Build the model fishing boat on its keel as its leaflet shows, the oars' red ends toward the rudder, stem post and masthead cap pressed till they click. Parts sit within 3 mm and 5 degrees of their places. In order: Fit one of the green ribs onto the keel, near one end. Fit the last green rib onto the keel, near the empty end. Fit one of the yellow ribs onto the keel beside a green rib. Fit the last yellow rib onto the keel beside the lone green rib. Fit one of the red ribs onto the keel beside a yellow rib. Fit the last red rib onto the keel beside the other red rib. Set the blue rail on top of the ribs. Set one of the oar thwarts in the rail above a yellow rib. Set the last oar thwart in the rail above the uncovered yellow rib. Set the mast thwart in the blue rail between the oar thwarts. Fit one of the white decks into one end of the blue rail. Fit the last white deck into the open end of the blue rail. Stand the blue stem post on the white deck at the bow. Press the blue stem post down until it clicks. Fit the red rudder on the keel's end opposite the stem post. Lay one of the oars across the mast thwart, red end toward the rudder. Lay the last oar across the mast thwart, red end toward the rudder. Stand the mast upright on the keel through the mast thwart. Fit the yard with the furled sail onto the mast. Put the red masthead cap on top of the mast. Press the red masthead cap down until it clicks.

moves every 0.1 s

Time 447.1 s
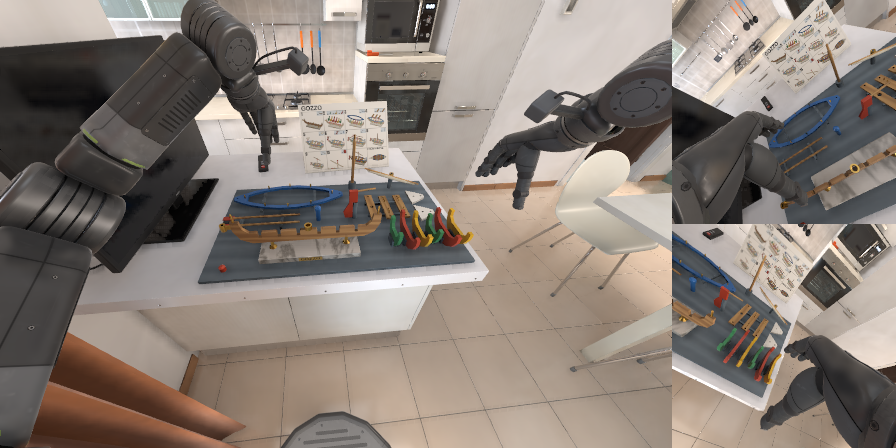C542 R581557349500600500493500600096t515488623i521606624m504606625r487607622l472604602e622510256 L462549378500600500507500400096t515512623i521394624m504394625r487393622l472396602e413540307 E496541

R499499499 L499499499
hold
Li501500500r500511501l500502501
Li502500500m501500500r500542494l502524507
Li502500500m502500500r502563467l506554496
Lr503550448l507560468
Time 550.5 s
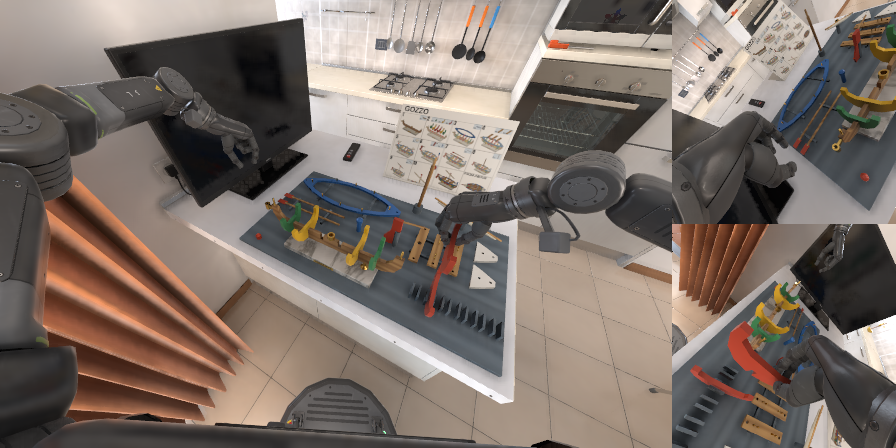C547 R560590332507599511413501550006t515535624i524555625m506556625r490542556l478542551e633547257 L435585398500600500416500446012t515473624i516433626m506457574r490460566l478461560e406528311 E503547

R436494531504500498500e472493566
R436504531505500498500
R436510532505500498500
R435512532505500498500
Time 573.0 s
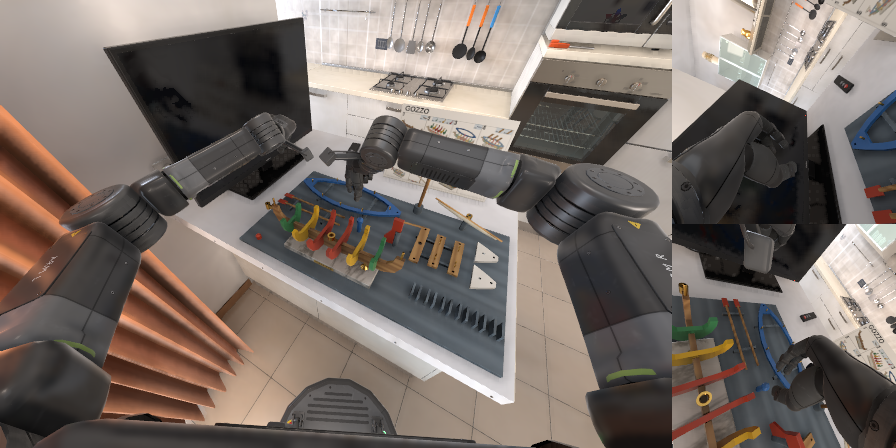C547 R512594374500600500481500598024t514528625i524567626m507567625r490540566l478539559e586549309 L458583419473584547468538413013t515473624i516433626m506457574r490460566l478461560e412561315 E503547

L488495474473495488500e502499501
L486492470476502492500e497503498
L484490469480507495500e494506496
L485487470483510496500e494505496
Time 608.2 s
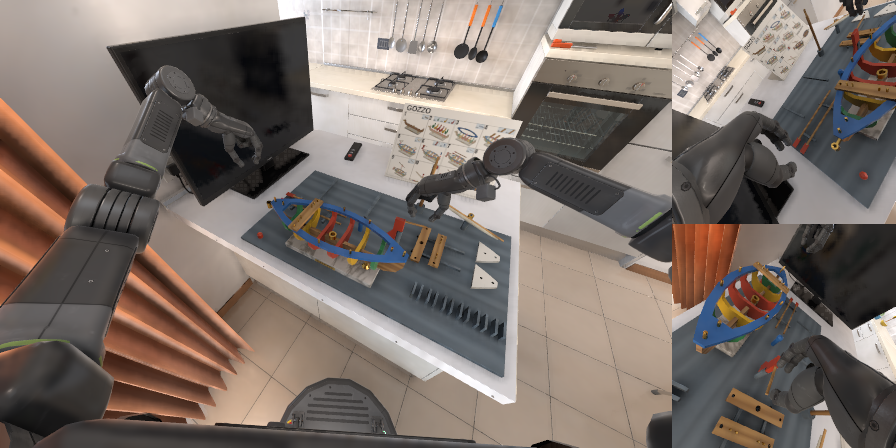C547 R561602359499600500414499551033t515522625i524571625m506571626r491540566l479539560e620553283 L436584398500600500416500446024t515473624i524434625m506433625r490459566l479461560e411560315 E503547

R562506493
R548510495500500499500e511502482
R533516496e506504489
R518529498e501508497
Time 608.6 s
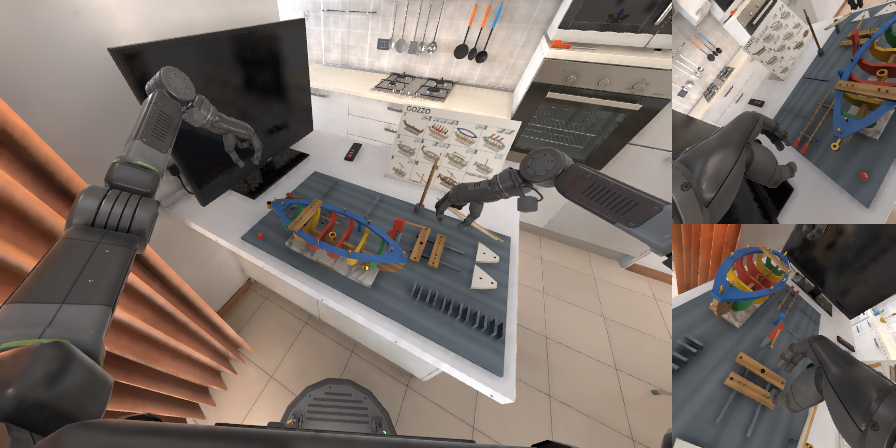C547 R579608358500600500414500550033t515522625i524571625m506571626r491540566l479539560e625555275 L435584398500600500416500446024t515473624i524434625m506433625r490459566l479461560e411561315 E503547

R506541499e498515500
R501549499e495518505
R499549499e494518505
R499538499
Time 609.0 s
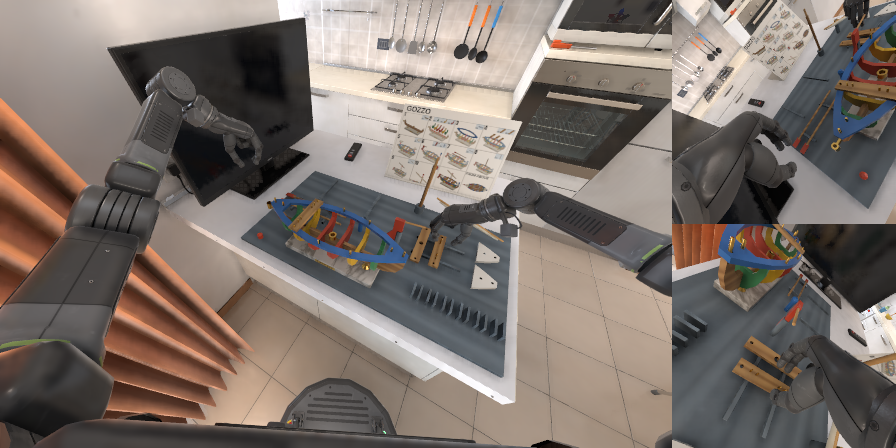C547 R580628357500600499414500550033t515522625i524571625m506571626r491540566l479539560e624561275 L436584398500600500416500446024t515473624i524434625m506433625r490459566l479461560e411561315 E503547

R499524499
R499510499
hold
hold
hold
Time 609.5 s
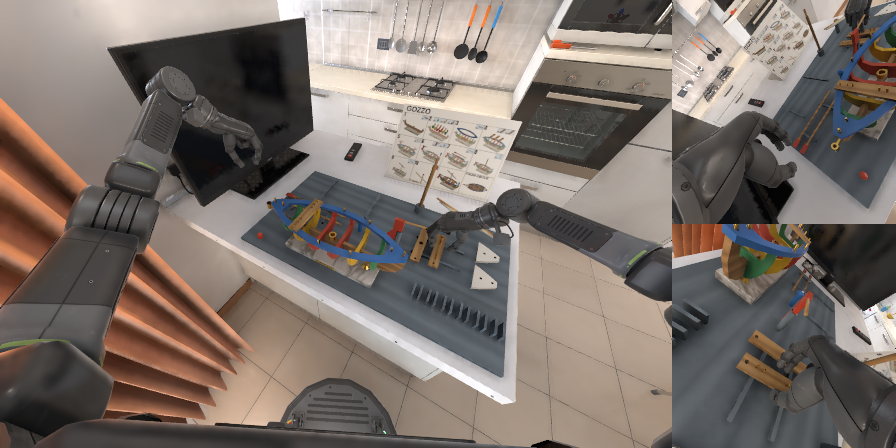C547 R580632357500600500414500550033t515522625i524571625m506571626r491540566l479539560e623564276 L435584398500600500416500446024t515473624i524434625m506433625r490459566l479461560e411561315 E503547

hold
hold
hold
R498498499
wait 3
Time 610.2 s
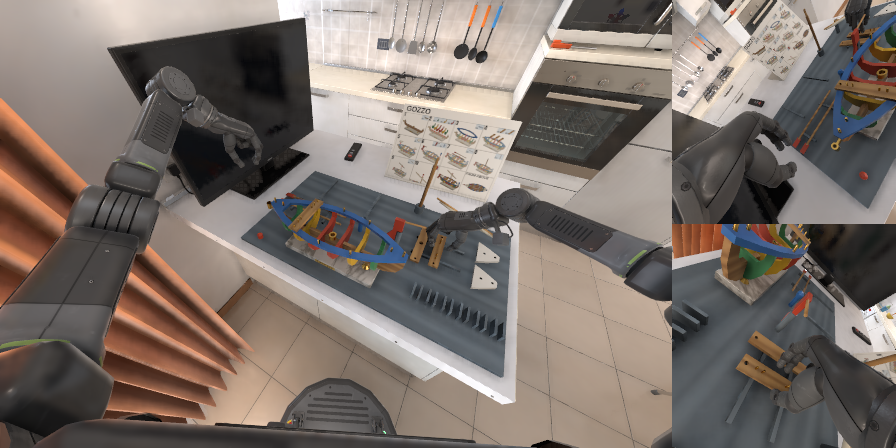C547 R580632357500600500414500551033t515522625i524571625m506571626r491540566l479539560e623564276 L436584398500600500416500446024t515473624i524434625m506433625r490459566l479461560e411561315 E503547

R498505499
R497511499501499500500
R498514499
R499513499
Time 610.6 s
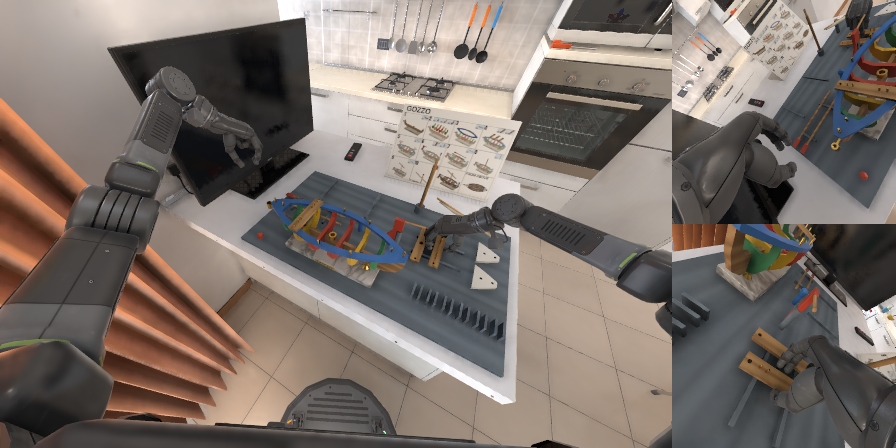C547 R579637358500600500413500550033t515522625i524571625m506571626r491540566l479539560e622566277 L436584398500600500416500446024t515473624i524434625m506433625r490459566l479461560e411561315 E503547

R499508499
hold
R500501499m500501500
Rt500504500i500498500m500497500
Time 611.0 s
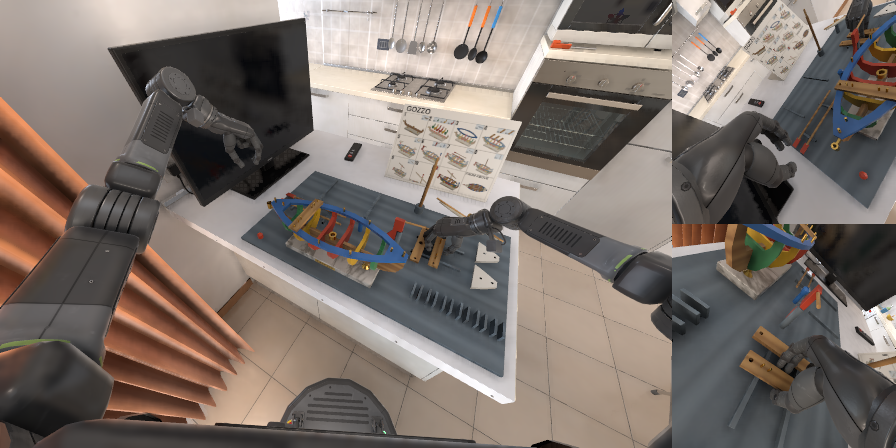C547 R579638358500600501413499550033t515523625i524570625m506570625r491540566l479539560e622567277 L436584398500600500416500446024t515473624i524434625m506433625r490459566l479461560e411561315 E503547

Rt500507500i500496500m500495500
Ri500496500
Ri500496500m500495500
Rt500502499i499500500m500499500
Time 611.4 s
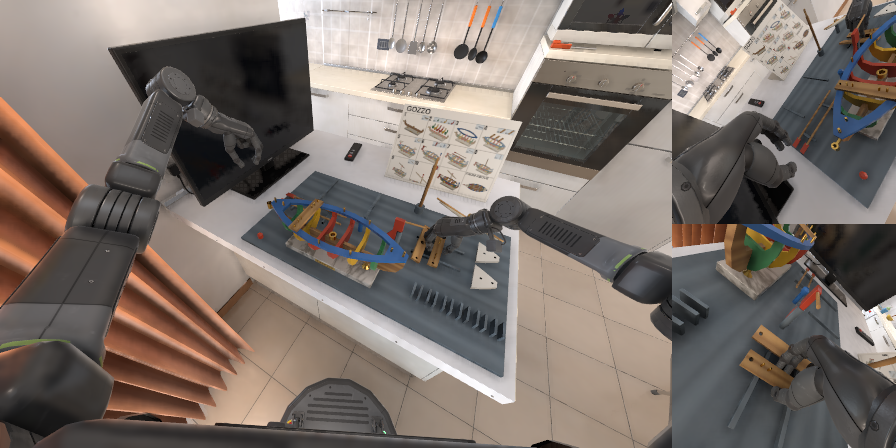C547 R579638358499600501413499550025t515526625i524567625m506566626r491540566l479539560e622567277 L436584398500600500416500446024t515473624i524434625m506433625r490459566l479461560e411561315 E503547

Rt501507498i499499500m500498499r500500499l500500499
Rt501509498i500498500m500498499r500500497l500500497
Rm500497499
Rt500507499i500497499r500500497l500500497
